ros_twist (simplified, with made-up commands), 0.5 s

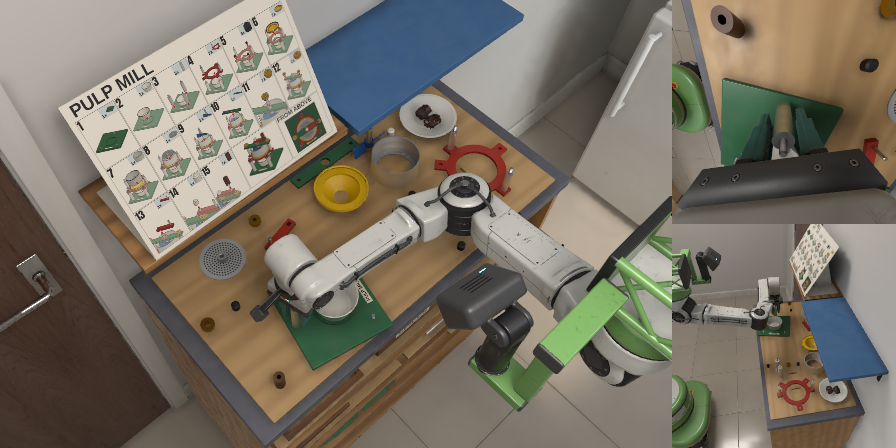R 821 267 81, 0 0 -100, 97 23 0, 34. Base. Camera 341 601 1359, 39 -36 -85, -68 -74 0

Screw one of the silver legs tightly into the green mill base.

twist: {linear: {x: 0.000, y: 0.001, z: -0.001}, angular: {x: 0.00, y: 0.00, z: 1.21}}
gripper: {position: 0.034}
cmd_vel: {linear: {x: 0.000, y: 0.000}, angular: {z: 0.000}}
